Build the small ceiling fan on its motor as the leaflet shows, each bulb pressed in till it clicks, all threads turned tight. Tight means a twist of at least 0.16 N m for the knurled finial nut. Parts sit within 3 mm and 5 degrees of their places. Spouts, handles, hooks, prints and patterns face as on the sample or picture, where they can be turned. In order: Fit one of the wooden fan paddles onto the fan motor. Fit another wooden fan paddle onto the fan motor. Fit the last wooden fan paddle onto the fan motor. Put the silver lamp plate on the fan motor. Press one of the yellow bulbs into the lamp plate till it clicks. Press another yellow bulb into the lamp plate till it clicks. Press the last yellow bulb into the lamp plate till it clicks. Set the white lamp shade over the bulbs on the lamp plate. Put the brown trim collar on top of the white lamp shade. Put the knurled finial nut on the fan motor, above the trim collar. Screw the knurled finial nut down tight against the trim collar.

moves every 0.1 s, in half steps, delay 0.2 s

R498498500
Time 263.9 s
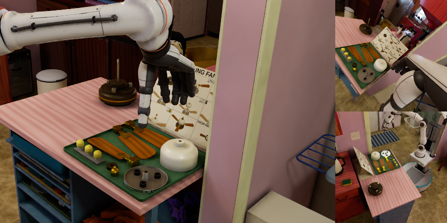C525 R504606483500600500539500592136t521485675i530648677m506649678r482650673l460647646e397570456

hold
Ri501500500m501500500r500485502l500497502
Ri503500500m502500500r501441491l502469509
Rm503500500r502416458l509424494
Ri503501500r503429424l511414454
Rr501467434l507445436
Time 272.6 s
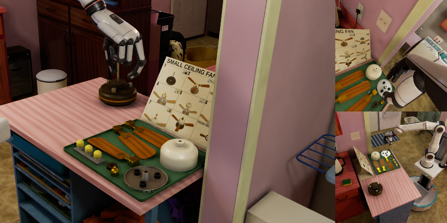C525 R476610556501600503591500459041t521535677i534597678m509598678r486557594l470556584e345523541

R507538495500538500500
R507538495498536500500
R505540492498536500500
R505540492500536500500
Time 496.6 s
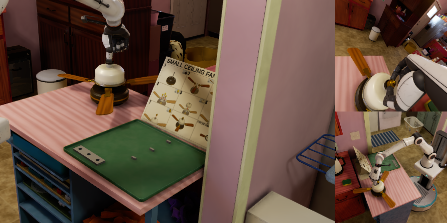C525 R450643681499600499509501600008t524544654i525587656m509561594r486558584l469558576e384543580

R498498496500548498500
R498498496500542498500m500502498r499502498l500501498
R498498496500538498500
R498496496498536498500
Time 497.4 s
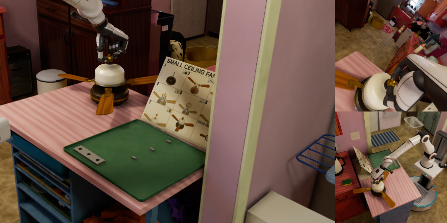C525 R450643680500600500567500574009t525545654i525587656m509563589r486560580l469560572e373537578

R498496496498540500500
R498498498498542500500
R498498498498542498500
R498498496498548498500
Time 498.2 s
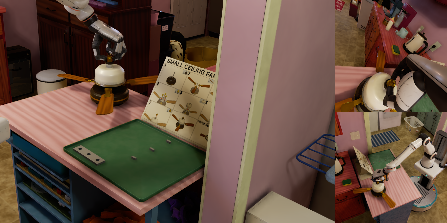C525 R450643680500600501600500505009t525545654i525587656m509563589r486560580l469560572e370541588

R498498498498582500500
R498498498498576500500
R498498498498570502500
R498498498498564502500
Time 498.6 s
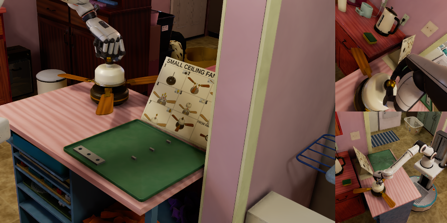C525 R450643680501600501587499451010t525544654i525586656m509563589r486560580l469560572e372551599

R498498498498552502500
R498498498500536504500
R498500496500516504500t499507498i501494498r500502499
hold
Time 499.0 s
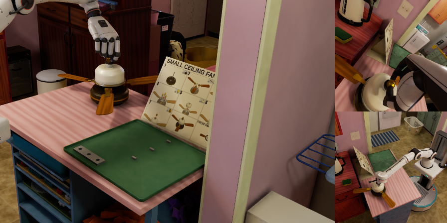C525 R449643680502600500558499419010t525544654i525587656m509563589r486560580l469560572e378568610

R498498496
hold
Rt500504499i501497499
Rt500501500i500499500
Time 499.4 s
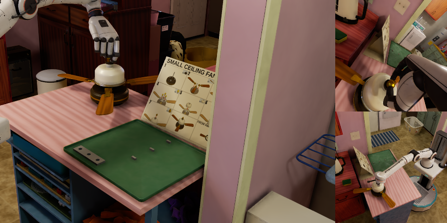C525 R449643680501600500555499416009t524544655i525586656m509563589r486561579l469560572e379572612

Rt500499500i500501500
R498500498500498500500t500498500i500502500
R500500498500492500500t500498499i500502499
R500498498500480500500t500498500i500503500
R500494496500466500500t500496500i499505500m500499505r500498503l501498503
R500494496502450500500t500498500m500498509r500498505l500498505
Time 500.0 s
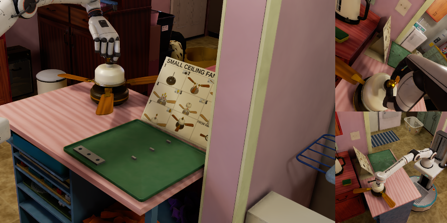C525 R450643680501600499561499421014t524541654i525589656m509563589r486561579l469560572e378569611

R500496498502436500500m500498510r500497510l501497508
R500496498502430500500t500501500m500500509l500499505
R500496498502424498500m500501507r500500505l500500504
R500496498502420498500r500500503l501500502
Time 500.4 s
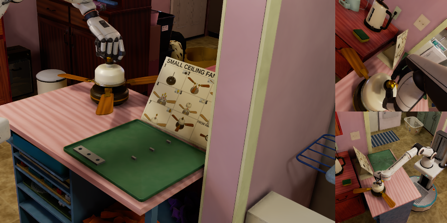C525 R450643680500600499590500456017t524539655i524593657m509561600r486558588l469557579e373553600

R500496498502416500500r500500503l501500502
R500498498502414500500m500500501l501500502
R500496498504420500500r500499502l500500502
R500496498504436500500r500499502
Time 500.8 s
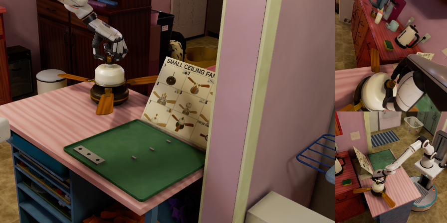C525 R450643680500600499599500517017t524540655i524593657m509562605r486558592l469557582e370540587

R502496498504452500500l500499501
R500498498502458500500l501499501
R502496498502458500500l501499501
R502496500502460500500
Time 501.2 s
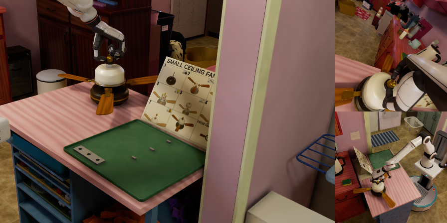C525 R450643680500600499583500556016t524540655i524593657m509562605r486557594l469556584e371537580

R502496498502462500500
R500498498502462500500
R500498498502464502500
R500498500502464502500
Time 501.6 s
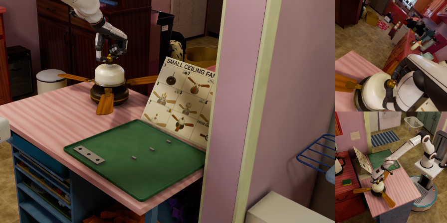C525 R450643680501600499563500578016t524540655i524593657m509562605r486557594l470556584e373537578

R502498500502462500500
R500498500502460500500
R500498500502454502500
R500496500502450502500
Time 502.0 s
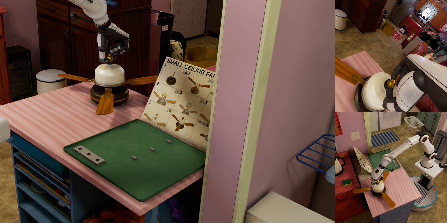C525 R451643680502600499542500591016t524540655i524593657m509562605r486557594l470556584e376538578

R500496500502452502500
R500496500502446502500
R500498500502434502500
R500500502500424504500
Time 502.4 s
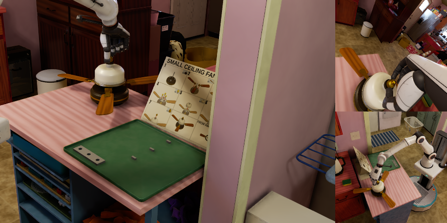C525 R451643681502600499500501600016t524540655i524593657m509562605r486557594l470556584e384543580

R498500500500424504500
R498500500500426502500
R498498500500430502500i500499500
R498498500500440504500t500505500i501495500
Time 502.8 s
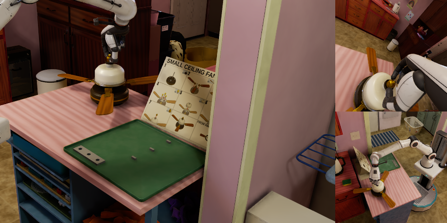C525 R450643681502600500446501584016t524540655i524593657m509562605r486557594l470556584e396557588

R496500498498454504500
R496502498498472502500i501495500
Rt500502500i500496500
R498500498498508502500t500498499i500498499
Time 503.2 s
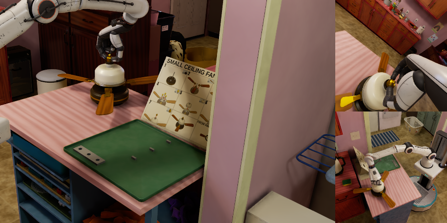C525 R450643681501600500422501562010t525544655i525589657m509562605r486557594l470556584e402570594

R498500498500524502500t500501499i500497498m500500498r500500497l500500498
R500500496500540500500t501503498i501495497m500500495r500500496l501500496
R500498496500556500500t501504498r500500496l501501496
R500496496502566498500t501505499i501495499m500500495r500500496l501501496
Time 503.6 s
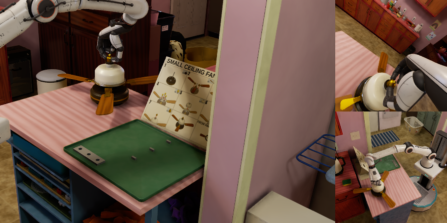C525 R450644681500600499428501570010t524543654i525587656m509562604r486557592l470556583e402569594

R500496496502572498500m500500496r500500496l501501496
R500496496502578498500t500505499m500500496r500500496
R500496496502580496500t500505498i500495498m500500496r500501496l500501497
R498496496502570496500t500506498i500494498m500500496r500501496l500501497
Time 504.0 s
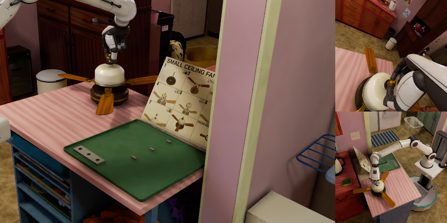C525 R450644681499600499471501596008t525544654i526586656m509562597r486557587l470557578e393553586

R498496496502556496500t501506498m500500496r499501496l500501497
R500496496500550496500m500500496r499501497l500501497
R500498496498548496500
R500498496500546498500m500502498r500502498l500501498
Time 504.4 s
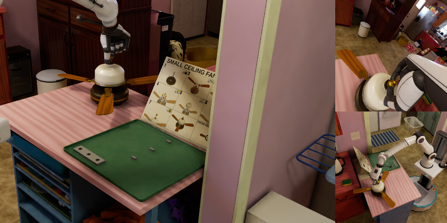C525 R450644681499600500520500598008t524545654i525586656m509562592r486558582l470558574e382541579

R498496496500540498500
R498498496500536498500
R498498496498536498500m500500499r499502499
R498498496498536498500
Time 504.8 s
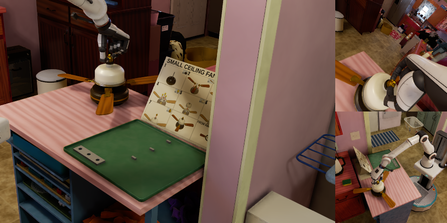C525 R450643681500600500554500584009t523545654i525586656m509564590r486559580l469559572e375537577

R498498496500538500500
R498498496500540500500
R498498496498542500500
R498498496498542500500
